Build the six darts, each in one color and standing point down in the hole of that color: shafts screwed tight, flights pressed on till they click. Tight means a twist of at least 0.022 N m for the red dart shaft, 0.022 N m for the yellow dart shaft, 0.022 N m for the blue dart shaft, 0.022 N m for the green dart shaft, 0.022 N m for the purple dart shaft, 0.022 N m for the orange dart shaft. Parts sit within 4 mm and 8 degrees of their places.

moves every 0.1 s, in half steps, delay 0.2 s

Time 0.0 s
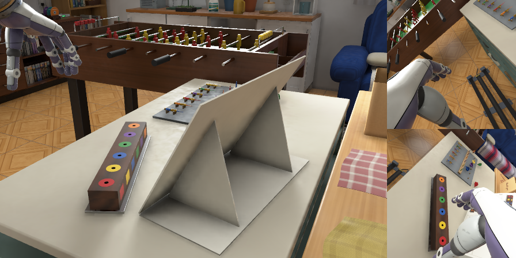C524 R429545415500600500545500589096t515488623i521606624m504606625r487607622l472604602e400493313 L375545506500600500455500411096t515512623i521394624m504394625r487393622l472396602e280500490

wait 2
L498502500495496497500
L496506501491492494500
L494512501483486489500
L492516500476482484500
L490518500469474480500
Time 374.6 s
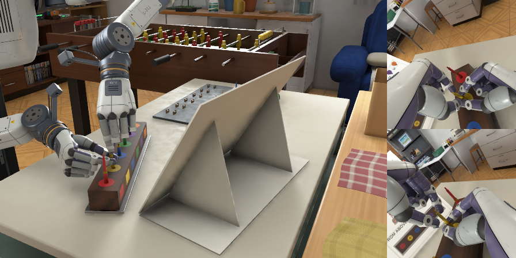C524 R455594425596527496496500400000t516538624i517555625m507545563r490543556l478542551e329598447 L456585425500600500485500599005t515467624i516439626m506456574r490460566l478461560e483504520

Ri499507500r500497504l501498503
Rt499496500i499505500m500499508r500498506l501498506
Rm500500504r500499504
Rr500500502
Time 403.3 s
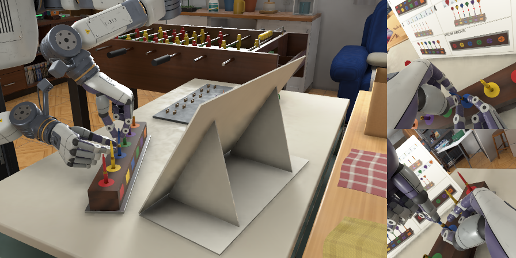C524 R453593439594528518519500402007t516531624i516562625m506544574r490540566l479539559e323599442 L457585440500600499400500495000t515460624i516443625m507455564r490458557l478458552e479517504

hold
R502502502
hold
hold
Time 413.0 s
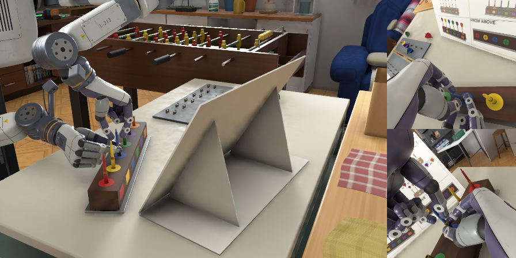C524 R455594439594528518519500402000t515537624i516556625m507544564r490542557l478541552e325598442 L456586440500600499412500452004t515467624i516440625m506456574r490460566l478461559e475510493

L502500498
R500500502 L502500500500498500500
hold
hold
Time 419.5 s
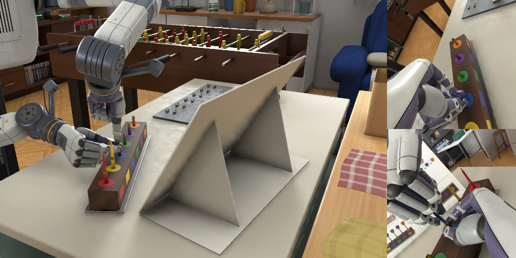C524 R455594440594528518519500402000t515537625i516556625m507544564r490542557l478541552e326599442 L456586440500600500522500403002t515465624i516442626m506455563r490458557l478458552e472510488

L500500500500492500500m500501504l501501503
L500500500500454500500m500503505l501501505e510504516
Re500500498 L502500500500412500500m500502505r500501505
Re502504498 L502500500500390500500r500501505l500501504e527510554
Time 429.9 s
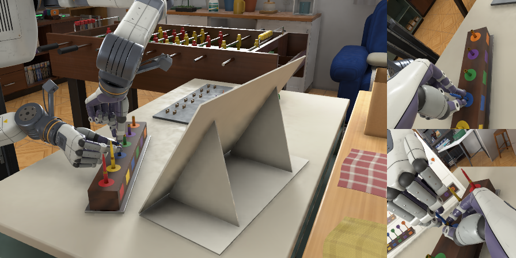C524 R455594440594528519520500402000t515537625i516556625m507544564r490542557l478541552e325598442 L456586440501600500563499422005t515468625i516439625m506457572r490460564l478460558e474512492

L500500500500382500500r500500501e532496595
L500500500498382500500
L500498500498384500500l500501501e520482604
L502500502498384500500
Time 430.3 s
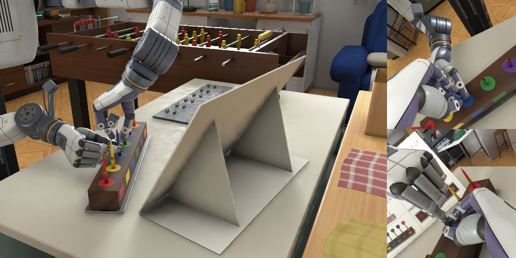C524 R455594440594528519520500402000t515537625i516556625m507544564r490542557l478541552e325598442 L457586439501600501600499494005t515468625i516439625m506457574r490460566l479460559e481514508

L502498500498388500500e507460582
Re500500502 L500498500496402501500
L498498500498416500500e494432530
Rt500508497i501495498 L498500500498428500500
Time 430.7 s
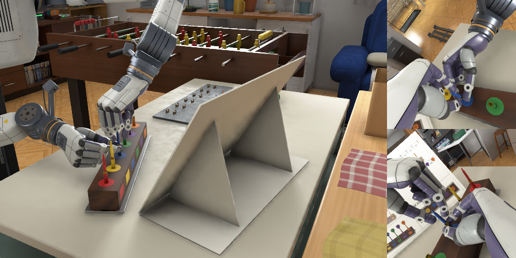C524 R455594440594528519520500402000t515537625i516556625m507544564r490542557l478541552e325598442 L457586439500600501574499568005t515468625i516440625m506457574r490460566l478461559e484509527

L500498498498448498500
L498500500498464500500
L500500502500474500500
L502500500500474500500e472430455
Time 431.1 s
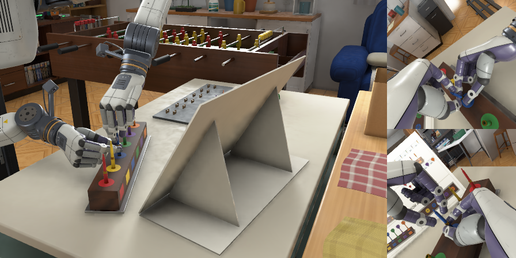C524 R455594440594528519520500402000t515538624i516556625m507544564r490542557l478541552e325598442 L457586439500600500537500593005t515468625i516440625m506457574r490460566l478461559e482494529

L498500500502476500500e478450464
L496500501502476502500e494488493
L498500500500476500500e516532527
L502500502498474500500
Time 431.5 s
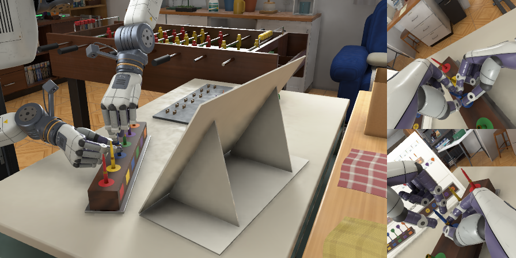C524 R455594440594528519520500402000t515538624i516556625m507544564r490542557l478541552e325599443 L457586440500600500520500598005t515468625i516440625m506457574r490460566l478461559e477482521

L504500501500472500500
L500502500502450500500
L498500498500422500500
L502498500498400498500e512572487
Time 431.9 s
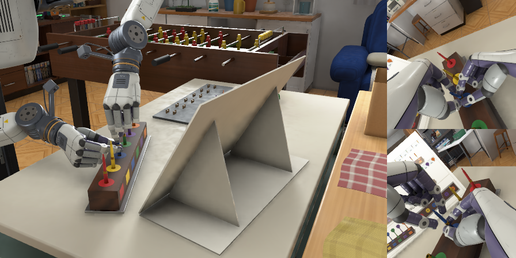C524 R455594440594528519520500402000t515538624i516557625m507544564r490542557l478541552e325598442 L457586440500600500500500600005t515468625i516440625m506457574r490460566l478461559e481490528

L504498501498390498500
L500500498500386500500e496530413
L496502499502384500500
L496500499502384500500e479526390
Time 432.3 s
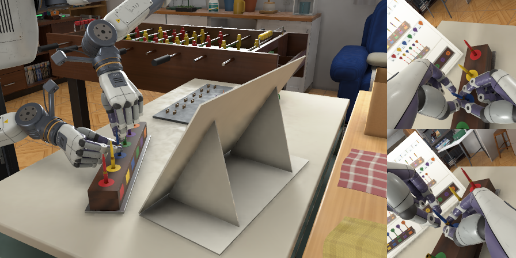C524 R455594440594528519520500402000t515538624i516557625m507544564r490542557l478541552e325599442 L457585440500600499434500575005t515468625i516440625m506457574r490460566l478461559e483504526

L496502503502384500500e472518394
L498502500502384500500
L496502501504384499500e466508413
R500500500 L496502501504410501500e470486433
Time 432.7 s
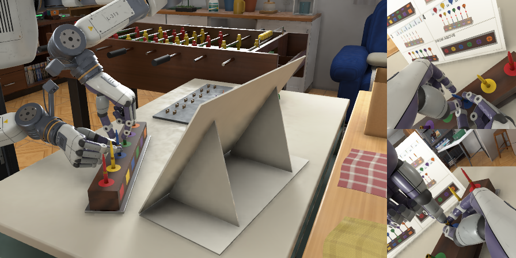C524 R455594440594528519520500402000t515538624i516557625m507544564r490542557l478541552e325598443 L457585440500600498400500502005t515468625i516440625m506457574r490460566l478461559e480509506

L498498498502452500500
hold
hold
hold
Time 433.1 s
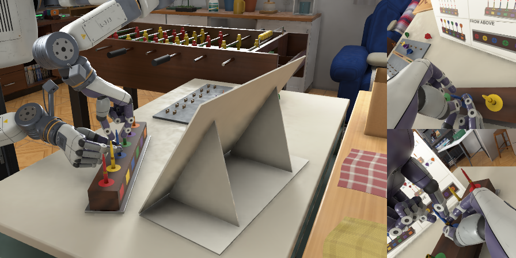C524 R455594440594528519520500402000t515538624i516557625m507544564r490542557l478541552e325598443 L457585440500600499412500452005t515468625i516440625m506457574r490460566l478461559e475509493

R500500500
R500500502 L498500500
hold
Rt502507498i501493498
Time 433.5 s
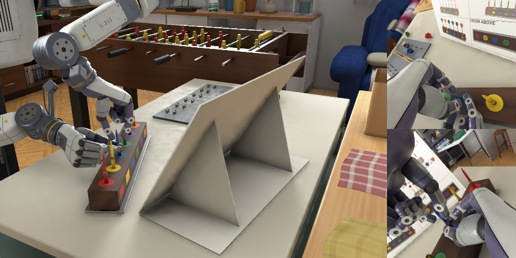C524 R455594440594528519520500402000t515538624i516557625m507544564r490542557l478541552e325598443 L457586440500600500412500452005t515468625i516440625m506457574r490460566l478461559e475509493

hold
hold
Lt500494500i500505500
hold
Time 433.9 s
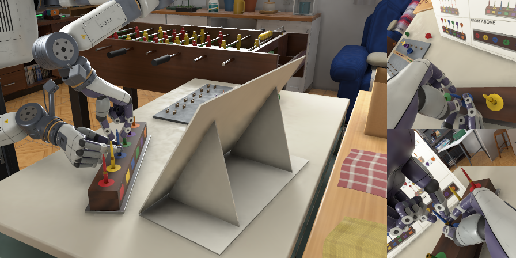C524 R455594440594528519520500402000t515538624i516557626m507544564r490542557l478541552e325598443 L456586440500600500412500453005t515468625i516440625m506457574r490460566l478461559e475509493

Lt500494500i500505500
Lt500494500i501505500
Lt500498499i500503500
Lt501494498i501506498r500500499
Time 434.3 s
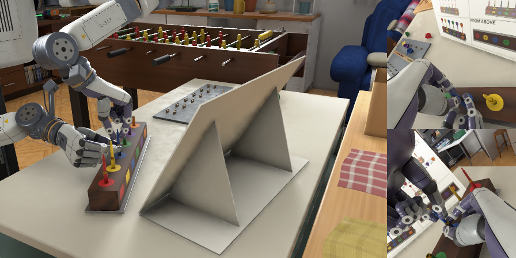C524 R455594440594528519520500402000t515538624i516557626m507544564r490542557l478541552e325598443 L456586440500600500412500453000t515462625i516444626m506457574r490460566l478461559e475509493

L500500500500524500500t501490496i502510496m500500497r500500497l501500497
L502502500500568500500t501489496i502510496e512474530
L502500502500602500500t501488496i502511496m500500497r500500497
L502498502500614500500m500500497r500500497l501499497e526460574
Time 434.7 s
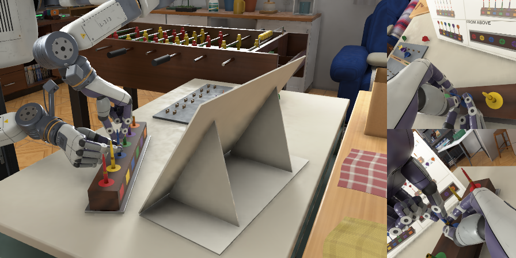C524 R455594440594528519520500402000t515538624i516557626m507544564r490542557l478541552e325598443 L457586440500600500407500463000t515461625i516445626m506457572r490460564l479461558e475509494

L502498500500618500500m500500497
L500500500500616500500m500500497r500500497e521468594
L500500500498616500500m500500497r500500497l500500498
L500500500498616500500e510470596
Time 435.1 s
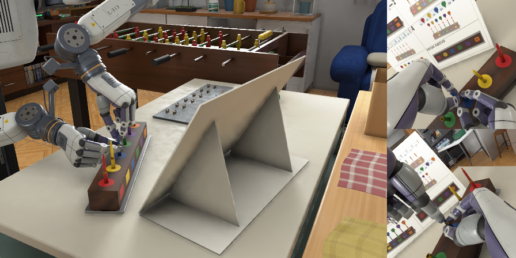C524 R455594440594528519520500402000t515538624i516557626m507544564r490542557l478541552e326598443 L457586440500600500409500542000t515461624i517445626m506456569r490460561l479460555e480502507

L500500500498614500500m500500497r500499497l500500498
L500500500500608502500e490444539
L500500498500594502500m500500497l500499499
L502498498498564500500
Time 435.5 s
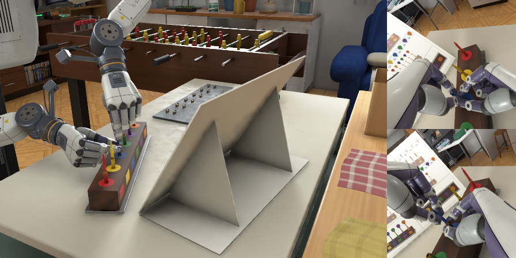C524 R455594440594528519520500402000t515538624i516557626m507544564r490542557l478541552e325599443 L457586440501600501459500591000t515461624i517445626m506456566r490460558l479460553e482495525

L502498498498536500500m500499498r499499499l500499499e483458477
L502500500498524502500
L502500502500520502500e488476480
L500500500500520500500r500498499l500499499e496494493
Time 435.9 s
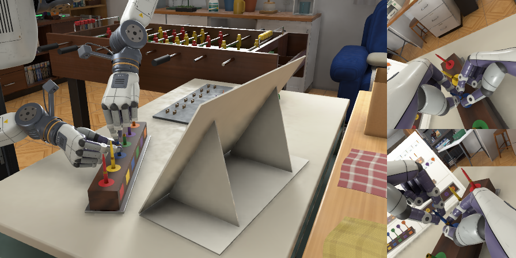C524 R455594440594528519520500402000t515538624i516556626m507544564r490542557l478541552e325599443 L457586440501600500510500600000t515461624i517445626m506456563r490459557l479459552e478483523

L500500498500520500500
L502500500500522500500e511522514
L500500500500522500500
R500500500 L498500500500522500500
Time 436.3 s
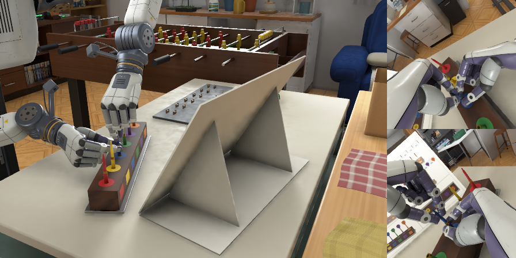C524 R455594440594528519520500402000t515538624i516556626m507544564r490542557l478541552e326599443 L457585440500600500524500597000t515461624i517445626m506455563r490457556l478458551e477481521

Rt500506498 L500500500500522500500
L500500500500534500500
L500502500500554500500t502489497
L500500500500570500500
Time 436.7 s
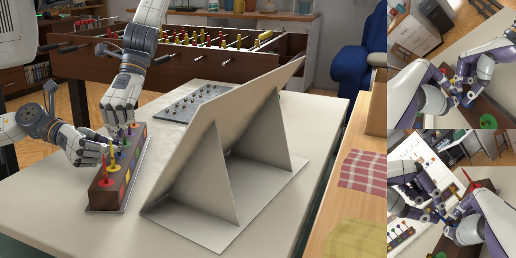C524 R455594440594528519520500402000t515538624i516556626m507544564r490542557l478541552e326598443 L457585440500600500540500592000t515461624i517445626m506455563r490457556l478458550e481491528

L500500500500586500500e506570472
Re502500498 L498500498500602500500
L498500498500612500500e493534418
L498502498500616500500
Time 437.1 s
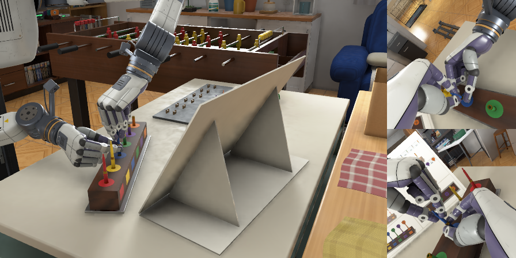C524 R455594440594528519520500402000t515538624i516556625m507544564r490542557l478541552e325598443 L457585440500600500581500559000t515461625i517445626m506455563r490457556l478458550e484508529

L498500500500618500500e479510398
L498502502502618498500
L500500500502618498500e467492399
L500500500502618498500e464482405
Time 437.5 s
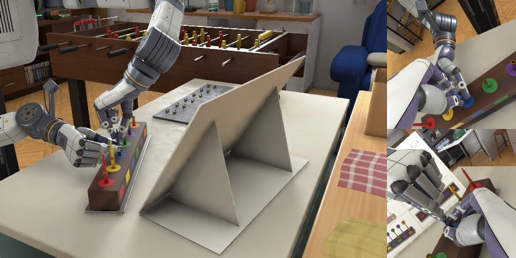C524 R455594440594528519520500402000t515537624i516556625m507544564r490542557l478541552e326599443 L456586440499600499598501481000t515461625i517445626m506455563r490457556l478458550e482514511

L500500500501618496500e463472420
L500500502501618496500
L502500502501592496500
L504498501502550498500
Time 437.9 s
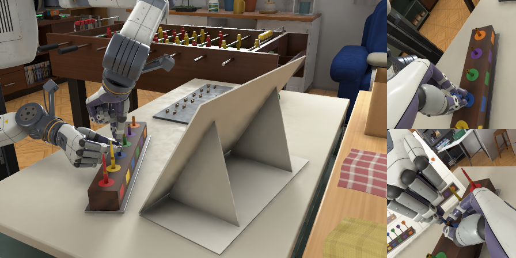C524 R455594440594528519520500402000t515537624i516556625m507544564r490542557l478541552e326598443 L456586440499600499552500415000t515461625i517445626m506455563r490457556l478458550e475512493

hold
hold
hold
hold
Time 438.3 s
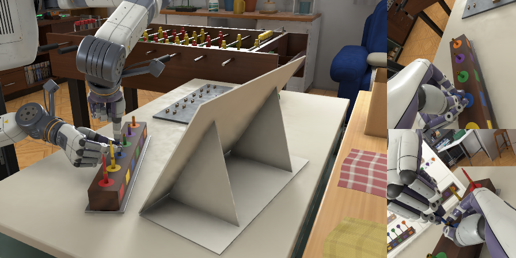C524 R455594440594528519520500402000t515537624i516556625m507544564r490542557l478541552e326599442 L456586440499600500522500403000t515461625i517445626m506455563r490457556l478458550e472510488

L500500500t502492497i501508497
Lt500497499i500503499
Lt500501500i500499500
Lt500503500i500497500
Lt500505500i500495500
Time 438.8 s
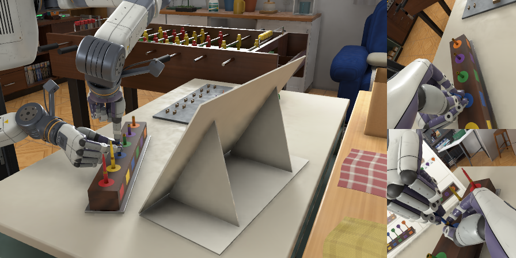C524 R455594440594528519520500402000t515537624i516556625m507544564r490542557l478541552e326599442 L456586440500600500522500403000t515461625i516445626m506455563r490457556l478458550e472510488

Lt500507499i499494499m500501505r500502504l500502504
Lt500504500i499497500m500501504r500501503l500501503
Lm500501508r500502507l501502506
L500500500500492500500r500501504l501501502e500494500
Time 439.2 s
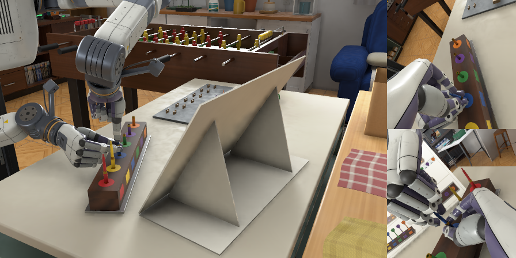C524 R455594440594528519520500402000t515537624i516556625m507544564r490542557l478541552e326599442 L456585440500600500522500403003t515466625i516440626m506456563r490457556l478459551e472510488

L500500500500454500500t500499500r500500504l501502503e509504514
L500500498500412500500m500500502r500500502l501501503
Re500500500 L502502500500388500500m500500502r500500502e528516556
L502502500500384500500m500500502r500500502l500500502
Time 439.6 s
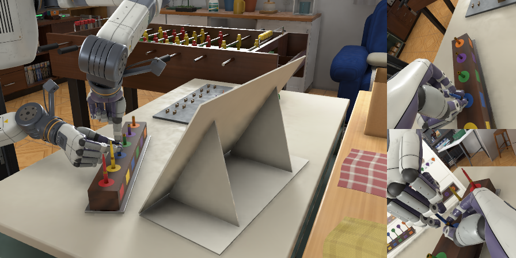C524 R455594440594528519520500402000t515537624i516556625m507544564r490542557l478541552e326598442 L456585440500600500534500406005t515468625i515439626m506457571r490459562l479461556e473510489

Re502502500 L502500500498382500500m500500502r500500502e534502583
L500498500498382500500r500501501l500499501
L502496500498382500500r500501501e529492598
Re500498500 L500500500498382502500e521484602
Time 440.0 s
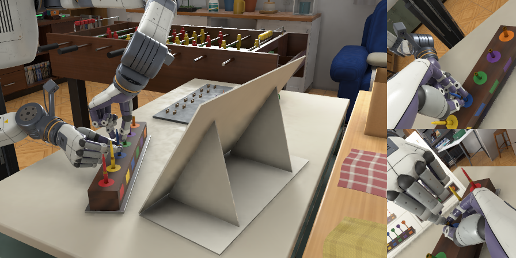C524 R455594440594528519520500402000t515538624i516556625m507544564r490542557l478541552e326598442 L456586440501600500591499459004t515467625i515439626m506457573r490459565l479461559e479513502

L500500500498384500500
Rt502507498 L500500502498384500500e508466586
L500496500496400501500
L500498500496412501500e493430536
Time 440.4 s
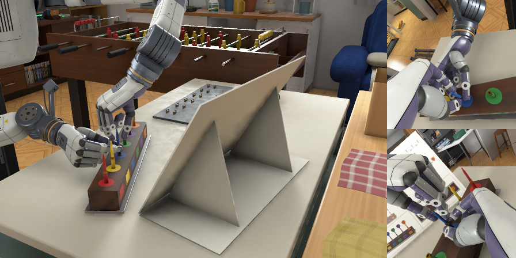C524 R455594440594528519520500402000t515538624i516556625m507544564r490542557l478541552e326598442 L457586440501600501591499541004t515467625i515439626m506457574r490460566l479461559e483510522

L498498498498426500500
L498498498498444500500
L498498500498464500500
L500500502500476500500
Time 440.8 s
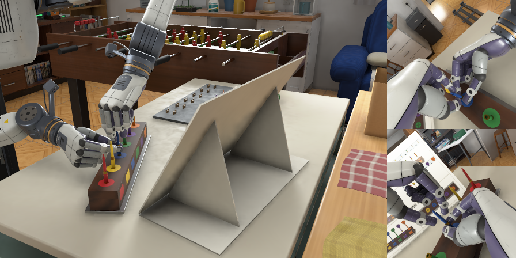C524 R455594440594528519520500402000t515538624i516556625m507544564r490542557l478541552e326599442 L457586440500600500548500588004t515467625i515439626m506457574r490460566l479461559e482497529

L502500502502480500500e478444462
L502500500502480500500e481458469
L498500500500480500500
L498500502500480500500e504506509
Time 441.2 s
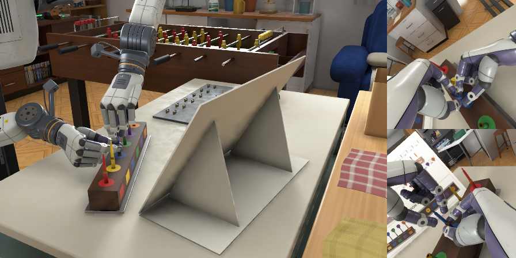C524 R455594440594528519520500402000t515538624i516556625m507544564r490542557l478541552e326599442 L457586440500600500528500596004t515467625i515439626m506457574r490460566l479461559e478483523

L498500502500478500500e514528526
L502500500500478500500
L502500498500478500500
L502500498500474500500
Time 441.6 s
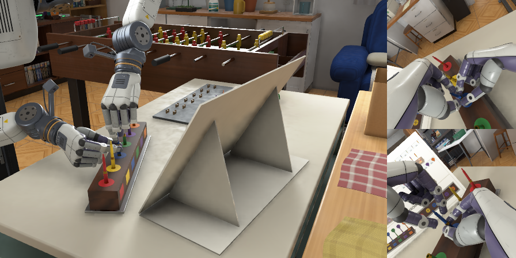C524 R455594440594528519520500402000t515538624i516556625m507544564r490542557l478541552e326599442 L457586440500600500514500599004t515467625i515439626m506457574r490460566l479461559e478483523

L498502502500448500500
L500500502500418500500e517582515
L502498502498396500500
L502498498498388498500e503542436
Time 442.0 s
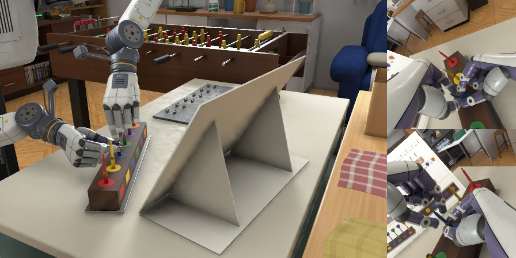C524 R455594440594528519520500402000t515538624i516556625m507544564r490542557l478541552e326599442 L457586440500600501491499600004t515467625i515439626m506457574r490460566l479461559e482495530

L498500498500384498500
L498500498502386500500e486528395
L496502501502384500500e477522388
L498502500502382500500e472514394
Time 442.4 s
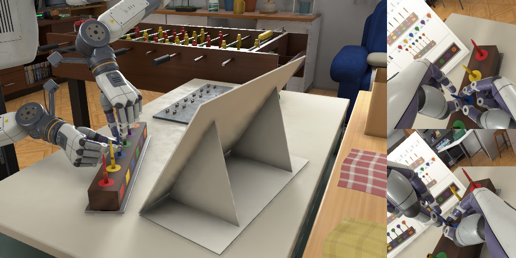C524 R455594440594528519520500402000t515538624i516556625m507544564r490542557l478541552e326598442 L457585440500600499424501565004t515467625i515439626m506457574r490460566l479461559e483506520

L496502501502384500500
L496500501504386501500e467508419
L496502501504418501500e471486437
L498498498502460500500
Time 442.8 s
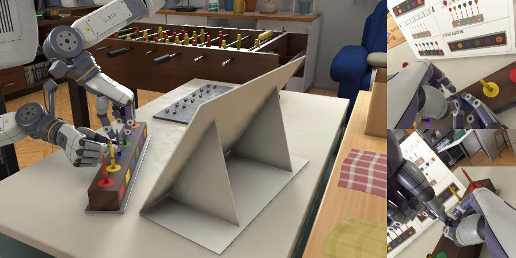C524 R455594440594528519520500402000t515538624i516556625m507544564r490542557l478541552e326598442 L457585440500600498401500488004t515467625i515439626m506457574r490460566l479461559e478511501

hold
hold
Lt500497500i500503500
Lt500494500i501506500
